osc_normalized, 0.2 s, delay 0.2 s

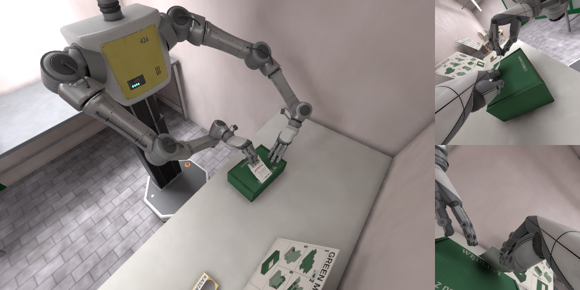R 574 164 954, 74 -8 -67, 67 -8 74, 0, tips 17 42 134, 25 55 135, 6 54 134, -11 53 130. L 621 337 890, 1 -13 -99, -6 99 -13, 39, tips 30 -105 101, 29 -155 105, 5 -166 110, -19 -156 106. Base. Camera 826 -333 1723, -44 46 -77, 75 66 -5

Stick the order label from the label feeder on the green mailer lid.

[-0.045, 0.013, -0.099, 0.000, 0.000, 0.000, 1.00, 0.000, 0.000, 0.000, 0.000, 0.000, 0.000, 0.000, 0.000, 0.000, 0.000, 0.000, 0.000, 0.000, 0.000, 0.000, 0.000, 0.000, 0.000, 0.25, 0.000, 0.000, 0.000, 0.000, 0.000, 0.000, 0.000, 0.000, 0.000, 0.000, 0.000, 0.000, 0.000, 0.000, 0.000]
